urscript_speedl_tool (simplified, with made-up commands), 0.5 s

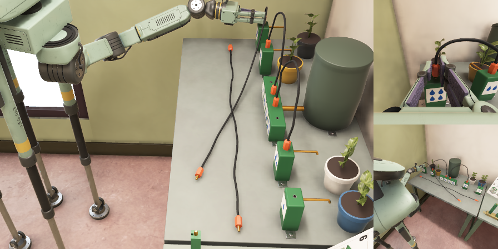R 272 770 1456, 98 4 -19, -19 -1 -98, 16. Base. Camera 905, -1 67 74, 100 1 0

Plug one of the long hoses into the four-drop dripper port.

speedl(in_tool([-0.042, -0.001, 0.008, 0.01, -0.08, -0.02]), a=5)
rq_move(254)
set_base([0.000, 0.000, 0.000])
